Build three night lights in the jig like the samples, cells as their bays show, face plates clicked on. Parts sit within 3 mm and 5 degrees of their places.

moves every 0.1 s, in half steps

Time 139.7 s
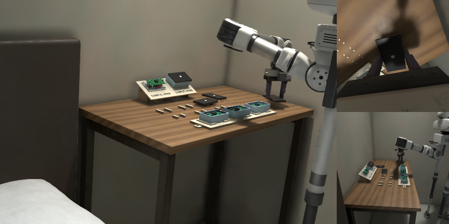C515 R627607740500600500595500531058e563533678

R437460413500582500500
R433476407500584500500
R433486405498584500500
R433492405498584500500
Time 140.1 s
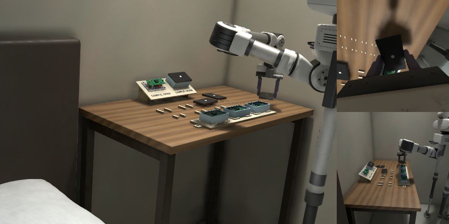C515 R614601722500600501597500474058e554535654

R433494407498582500500
R445500421500570500500
R463510448500548500500
R480514474498526500500
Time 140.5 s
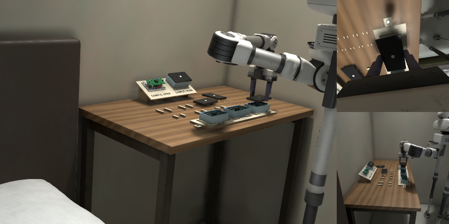C515 R602601706500600501572501431058e552541632

R492510490
hold
hold
hold
R500504500
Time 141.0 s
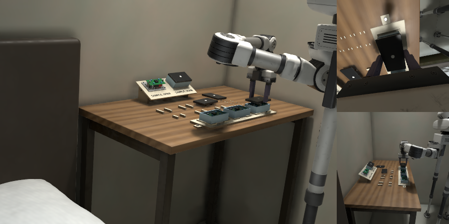C515 R602602705500600500571500429058e551542630

R502510500
R502514500
R500516500
R500518500
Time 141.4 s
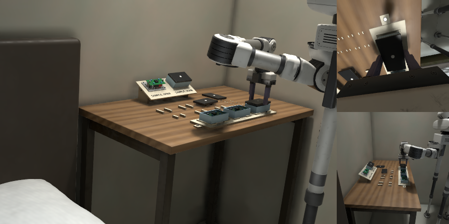C515 R602605705500600500571500430058e551543631

R500522500
R500528500
R500534500
R500534500
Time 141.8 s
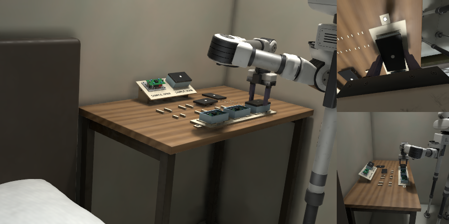C515 R602605705499600500571501430058e551543631

R500532500
R500520500e498516500
R500506500e498512498
R500504500
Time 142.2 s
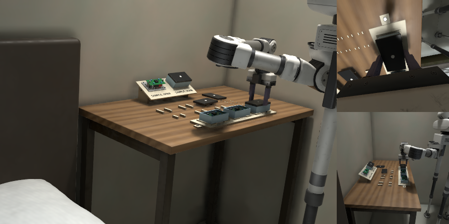C515 R602605705500600500571500430058e551544631

hold
hold
R500504500500500500514
hold
hold
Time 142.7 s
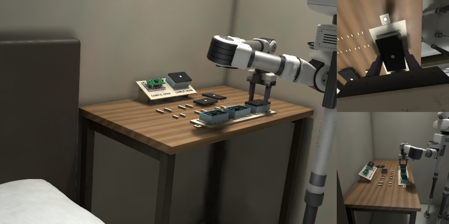C515 R602605705499600500571501430066e551544631

hold
R500496500
R500480500
R496464506500496500500
